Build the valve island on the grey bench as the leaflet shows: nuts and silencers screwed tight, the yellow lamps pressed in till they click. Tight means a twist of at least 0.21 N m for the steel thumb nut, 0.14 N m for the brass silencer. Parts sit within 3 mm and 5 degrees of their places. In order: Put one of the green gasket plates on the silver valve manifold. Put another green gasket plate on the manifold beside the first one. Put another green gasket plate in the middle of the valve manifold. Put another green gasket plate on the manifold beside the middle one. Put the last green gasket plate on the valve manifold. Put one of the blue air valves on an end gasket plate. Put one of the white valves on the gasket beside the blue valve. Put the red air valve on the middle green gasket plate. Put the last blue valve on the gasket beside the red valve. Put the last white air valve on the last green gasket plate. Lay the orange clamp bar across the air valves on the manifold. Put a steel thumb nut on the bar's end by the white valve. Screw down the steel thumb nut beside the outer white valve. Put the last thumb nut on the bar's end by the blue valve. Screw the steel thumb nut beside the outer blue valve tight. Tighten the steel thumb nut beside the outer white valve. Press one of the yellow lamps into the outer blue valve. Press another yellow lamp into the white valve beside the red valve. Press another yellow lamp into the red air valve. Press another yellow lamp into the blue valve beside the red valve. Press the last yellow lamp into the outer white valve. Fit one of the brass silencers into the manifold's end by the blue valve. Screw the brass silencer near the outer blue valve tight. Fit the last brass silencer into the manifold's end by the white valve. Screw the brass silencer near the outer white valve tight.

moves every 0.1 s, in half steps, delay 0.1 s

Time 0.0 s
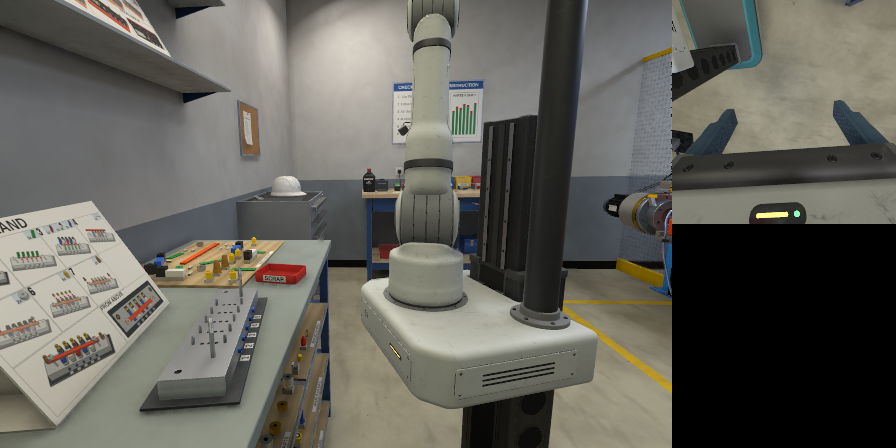C510 R577518528500600499477501597110e554430442

hold
B498500498
B494500494
B489500487
B483500477
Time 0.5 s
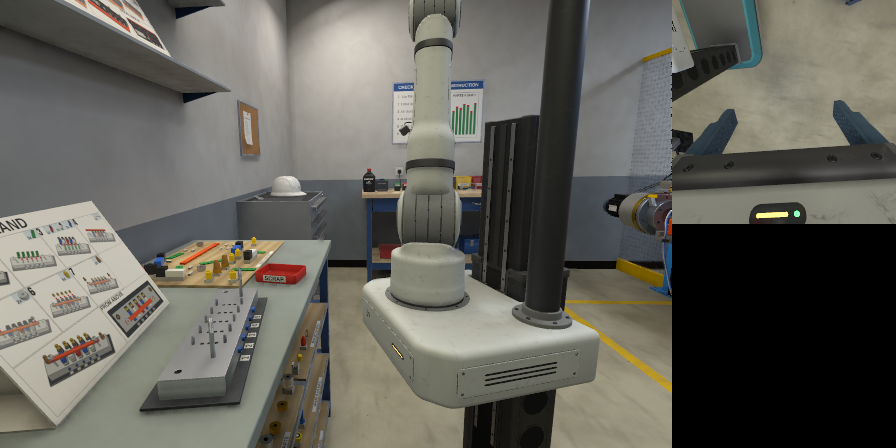C510 R578518528501600499477501597110e556430442

B477501469
B471501462
B466502455
R503500501 B462503448
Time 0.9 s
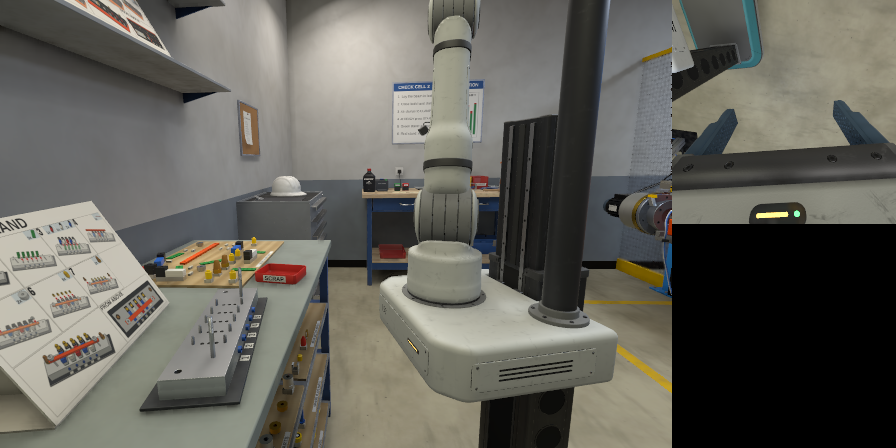C510 R595518530501600499483501599110e566430445

B458504443
R504500498 B455505441
B452506438
B450507438
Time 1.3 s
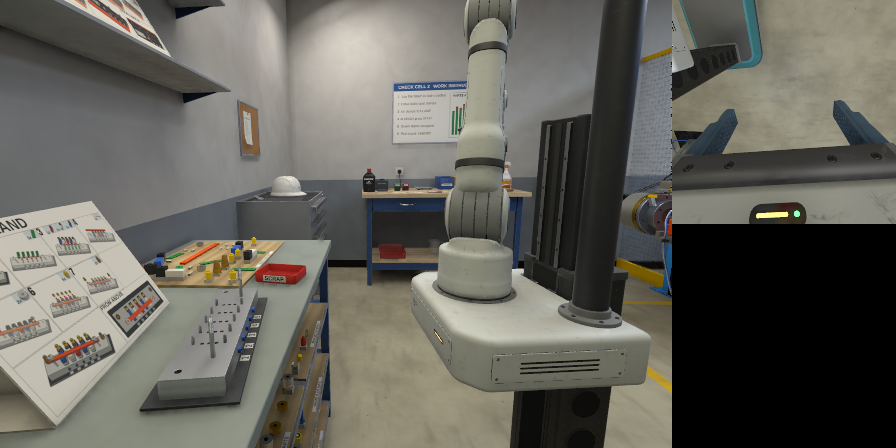C510 R623518529500600499495501600110e586430448

B450508439
B451509441
B451511447
B452512453
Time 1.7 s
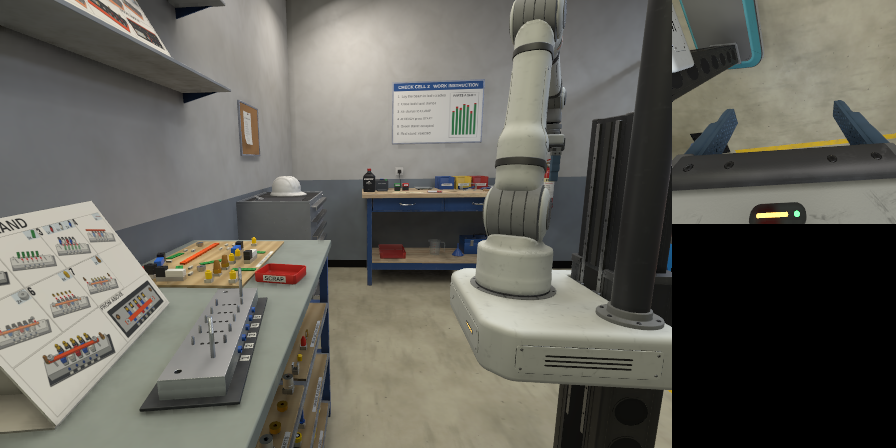C510 R662518523500600499513501599110e611430450

B456513452
B458515457
R497500500 B460517466
B463517469
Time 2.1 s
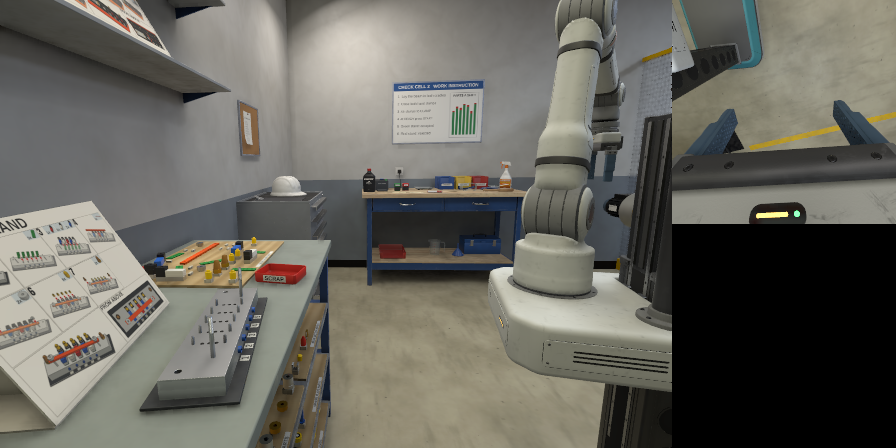C510 R699518510500600499529501596110e634430448

B466518474
B471519479
B476520484
B481520491
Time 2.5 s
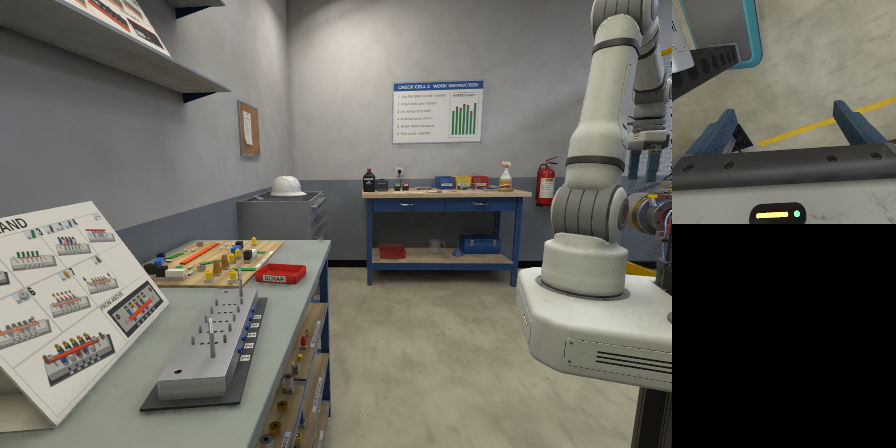C510 R720518500500600499538501592110e650430444

R496500502 B486522500
hold
B497522504
B500522494
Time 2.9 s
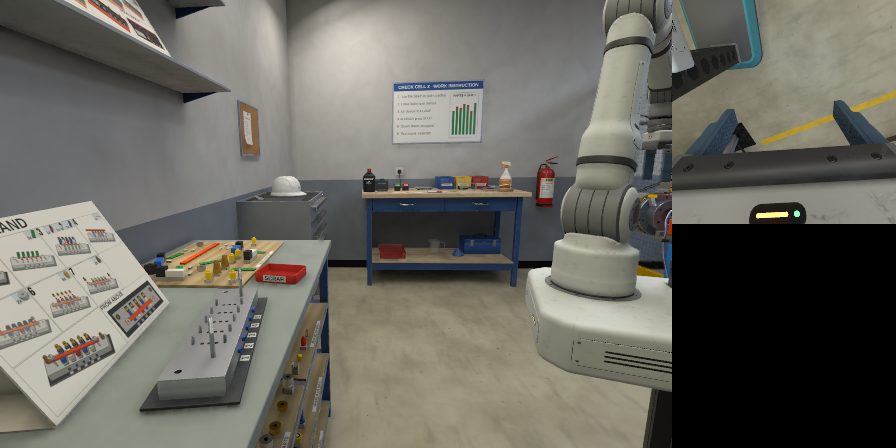C510 R725518498500600499540501592110e655430443

B503521477
B505521461
B508520441
R501500498 B511520425
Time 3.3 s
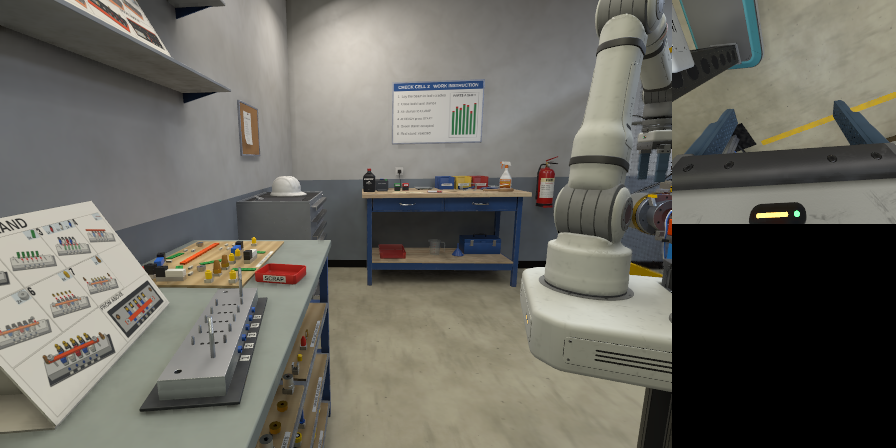C510 R722518498500600499541501591110e652430443

B513520409
B515520395
R503500499 B517519383
R502500501500502500500 B518519371
